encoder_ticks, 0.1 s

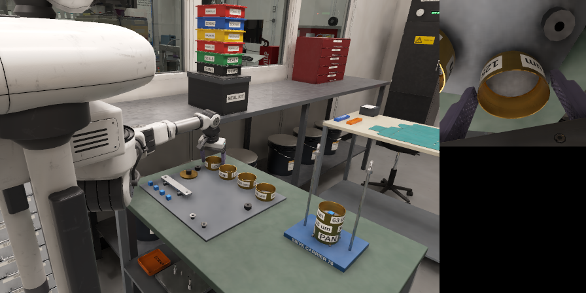R joints -51 83 84 51 105 76 156, 903 322 881, 24 11 -97, -41 91 0, 85. Torso joints 665. Base. Camera 8 -515 1440, 69 62 -37, 68 -73 4
1462,2990,3007,2627,3247,2913,3826,85,665,0,0,2048

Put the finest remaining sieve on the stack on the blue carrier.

1462,2990,3007,2628,3247,2912,3825,68,665,0,0,2048
